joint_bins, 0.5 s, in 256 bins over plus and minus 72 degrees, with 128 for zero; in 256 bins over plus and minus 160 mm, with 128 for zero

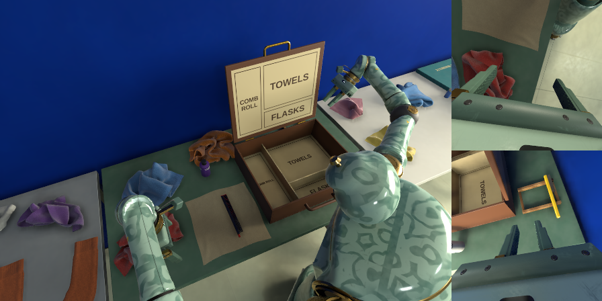R joints 112 99 -79 64 -98 122 -122, 408 -634 141, 40 52 -76, 79 -61 0, 31. L joints 130 44 -98 76 164 -130 -42, 579 275 177, -16 -16 -97, -82 57 4, 110. Torso joints 157. Base. Camera 252 423 924, 39 -53 -75, -84 -55 -5

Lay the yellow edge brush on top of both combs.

119 95 125 72 124 135 94 72 128 128 128 128 128 128 128 255 128 128 128 128
